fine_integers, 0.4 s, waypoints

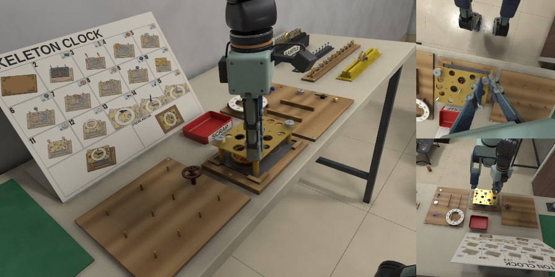R 402 61 73, 0 -1 -100, -43 90 -1, 18. Base. Camera 130 451 396, 60 -60 -53, -75 -65 -11
40226,6064,7252,-6929,30632,-88,1784,0,0,0

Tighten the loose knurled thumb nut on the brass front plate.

40174,6085,7293,-7065,30601,-88,3284,0,2,1
